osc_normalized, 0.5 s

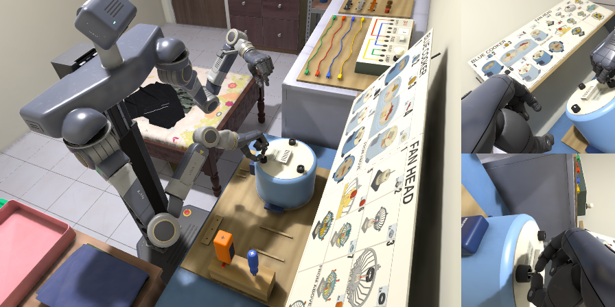R 461 106 199, 66 0 -75, 16 98 15, 0, tips 17 36 107, 19 54 108, 7 45 65, -10 42 58, -22 41 53. L 364 360 313, 50 -36 -79, -64 46 -62, 22, tips 15 -21 124, 15 -73 126, 7 -44 74, -10 -40 66, -21 -40 59. Base. Camera 758 -603 1003, -37 60 -71, 90 42 -10

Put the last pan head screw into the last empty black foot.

[0.002, 0.002, -0.036, 0.000, 0.000, 0.000, 1.00, 0.000, 0.000, 0.000, 0.000, 0.000, 0.000, 0.000, 0.000, 0.000, 0.000, 0.000, 0.000, 0.000, 0.000, 0.000, 0.000, 0.000, 0.000, 0.000, 0.000, 0.000, 0.53, 0.000, 0.000, 0.000, 0.000, 0.000, 0.000, 0.000, 0.000, 0.000, 0.000, 0.000, 0.000, 0.000, 0.000, 0.000, 0.000, 0.000, 0.000]
